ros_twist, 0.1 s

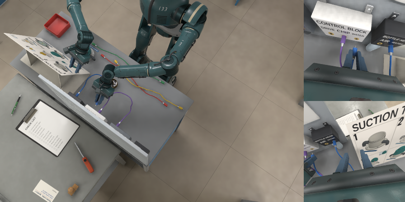R 615 -162 1089, 61 -9 -79, -12 -99 2, 36. L 672 38 1020, 62 0 -79, -2 -100 -1, 13. Base. Camera 865 513 2431, -25 -16 -95, -59 81 2

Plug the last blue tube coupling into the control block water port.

right_twist: {linear: {x: 0.000, y: 0.000, z: 0.000}, angular: {x: 0.00, y: 0.00, z: 0.00}}
right_gripper: {position: 0.036}
left_twist: {linear: {x: 0.038, y: -0.004, z: -0.002}, angular: {x: 0.00, y: 0.00, z: 0.00}}
left_gripper: {position: 0.000}
cmd_vel: {linear: {x: 0.000, y: 0.000}, angular: {z: 0.00}}
